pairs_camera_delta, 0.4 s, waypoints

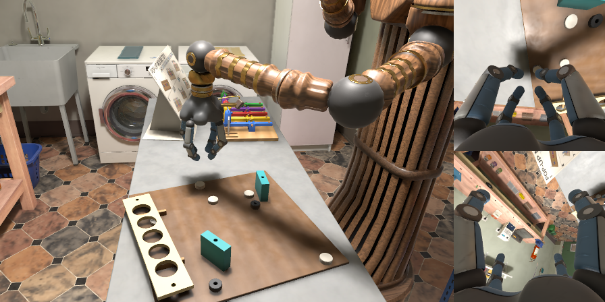R -200 -597 1122, -57 79 22, 26 43 -87, 195, tips 0 -110 179, 109 0 179, 0 109 179, -109 0 179. L -73 1 1062, -3 88 47, 85 27 -45, 41, tips 0 30 179, 30 0 179, 0 -30 179, -30 0 178. Base. Camera 611, 3 -89 -46

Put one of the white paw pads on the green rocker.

R: position x=+0 y=+0 z=+1 rotation rx=+0.0 ry=+0.0 rz=+0.0 middle middle_x=+0 middle_y=+0 middle_z=+0 ring ring_x=+0 ring_y=+0 ring_z=+0 | L: position x=-8 y=+66 z=+1 rotation rx=-0.4 ry=-0.7 rz=-0.4 grip=+1 thumb thumb_x=+0 thumb_y=-1 thumb_z=+0 index index_x=+0 index_y=+0 index_z=+0 middle middle_x=+0 middle_y=+0 middle_z=+0 ring ring_x=+0 ring_y=+0 ring_z=+0 | base forward=+0 left=+0 turn_left=+0.0
